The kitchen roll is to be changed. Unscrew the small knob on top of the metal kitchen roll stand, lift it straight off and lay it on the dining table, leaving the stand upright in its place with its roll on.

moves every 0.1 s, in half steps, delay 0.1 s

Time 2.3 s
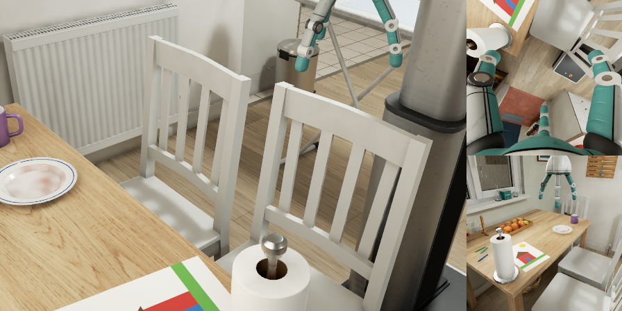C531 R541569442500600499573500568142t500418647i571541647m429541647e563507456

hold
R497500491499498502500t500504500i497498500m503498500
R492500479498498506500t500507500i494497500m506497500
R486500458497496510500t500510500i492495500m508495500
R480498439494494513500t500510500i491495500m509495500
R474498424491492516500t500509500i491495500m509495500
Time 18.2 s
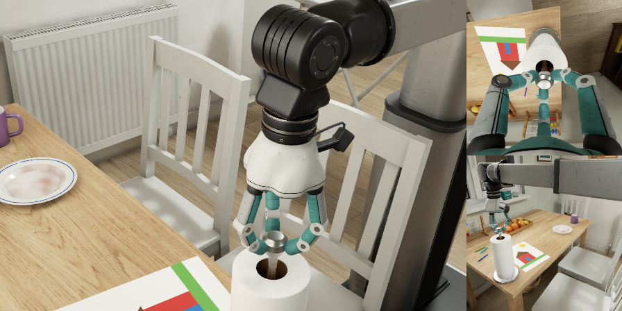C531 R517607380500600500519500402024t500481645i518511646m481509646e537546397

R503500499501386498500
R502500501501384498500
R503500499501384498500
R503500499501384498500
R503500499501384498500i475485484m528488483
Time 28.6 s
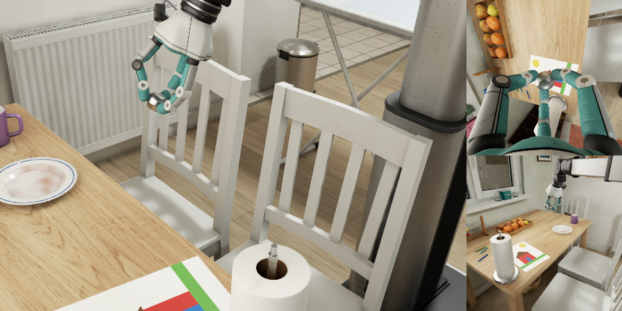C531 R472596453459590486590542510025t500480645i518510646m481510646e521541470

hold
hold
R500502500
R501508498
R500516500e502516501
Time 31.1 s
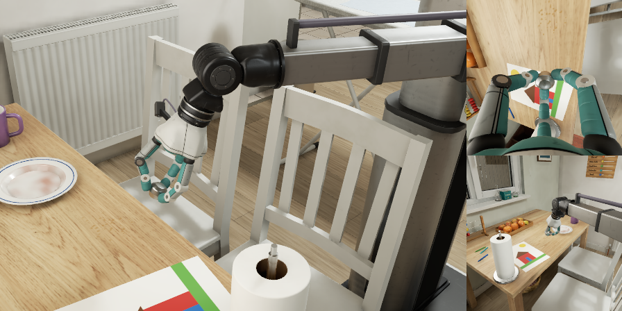C531 R471644454460591487591541509025t500481645i519511646m481511646e520588470

R500554500e500546500
R502554501e500546500
R500556500e500546500
R500554500e500546500
R500554500e500546500
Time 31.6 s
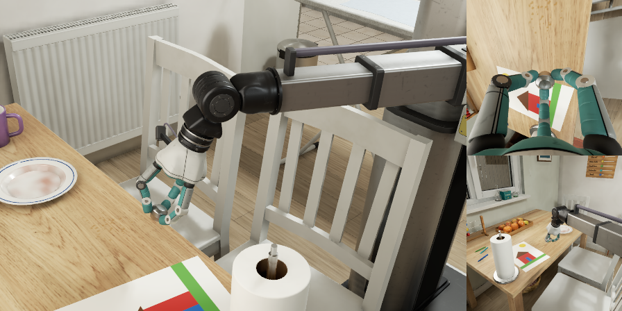C531 R471656454460591487591541509025t500481645i519511646m481511646e520598470

R502552501e502546501
R500548500e504546501
R500540500e506542502
R500528500e504530501
R500516500e502516501
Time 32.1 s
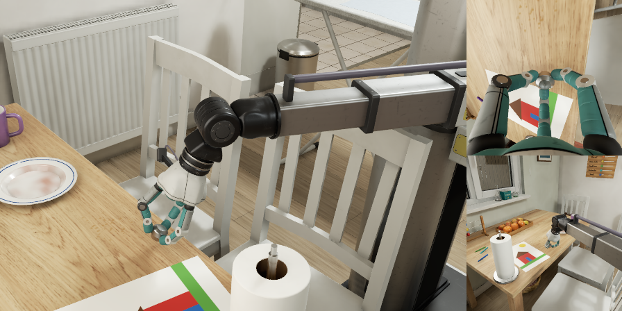C531 R471667454459590487590543509025t500481645i519511646m482511646e521611470

hold
hold
hold
R498502499501500496500
R492506498502500492500t500512495i478493489
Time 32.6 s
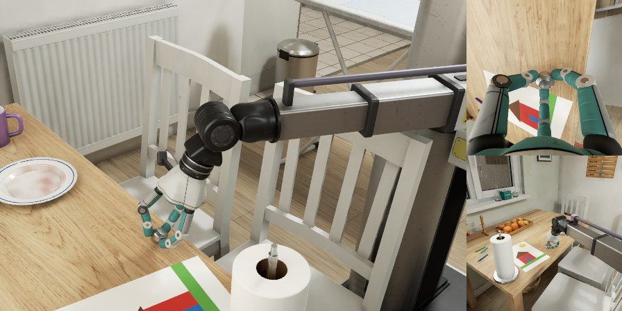C531 R471668454459590487590542509025t500481645i519511646m482511646e520613470

R485512493505500485500
R482516492505500478500
R479516493506500475500
R480516496509500473500
R483514494509500473500
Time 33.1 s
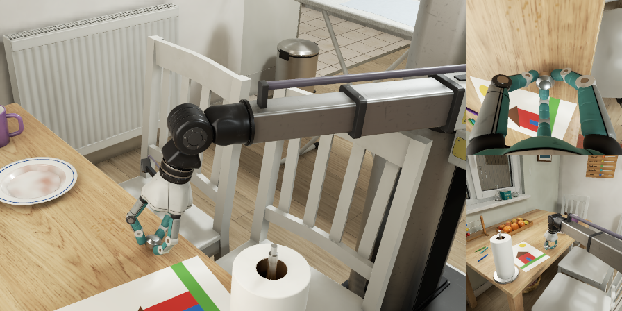C531 R468672453475596491596526511025t500481645i518511646m481511646e509613466

R487510494509500473500
R492506498508500475500t500511495i479493489m521491489
R496504499507500477500i478492488m522490488
R498504499506500483500t500514493i476491487m524489486
R500502500504500489500t500516492i474489485m527488484
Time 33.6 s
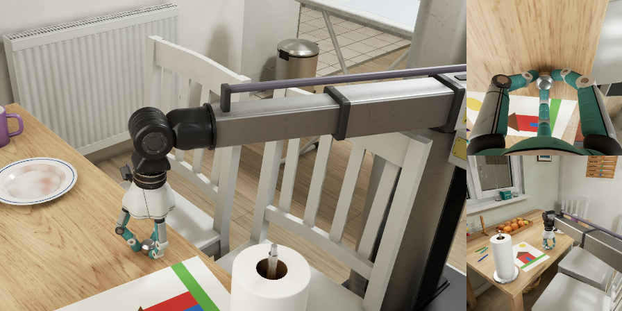C531 R466674452498600499599503512025t500480646i518511646m481510646e491613460

R500500500502500494500t500518491i472488483m528487483
Rm529487482
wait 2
Rt500509496i484493493m516493493
Rt500501500i499500500m501500500
Rt500499500i500501500m499500500
Ri500501500
R502500501500502500500t500499500i500500499m500500499
R502500501499502502500i500500499m500501500
